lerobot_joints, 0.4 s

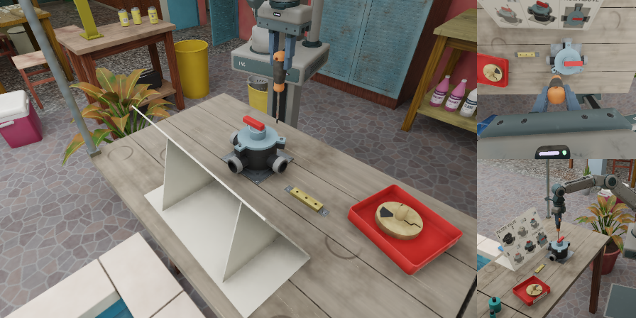R joints -15 45 34 56 -23 85 52, 601 325 320, -1 0 -100, -16 -99 0, 30. Torso joints 593. Camera 1201 613 581, -63 -44 -65, -55 83 -3
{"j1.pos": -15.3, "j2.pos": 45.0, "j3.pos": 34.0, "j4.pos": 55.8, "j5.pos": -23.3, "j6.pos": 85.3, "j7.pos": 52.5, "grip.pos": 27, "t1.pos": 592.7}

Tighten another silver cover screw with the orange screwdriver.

{"j1.pos": -10.2, "j2.pos": 49.0, "j3.pos": 43.3, "j4.pos": 52.0, "j5.pos": -31.1, "j6.pos": 88.8, "j7.pos": -1.3, "grip.pos": 18, "t1.pos": 592.4}
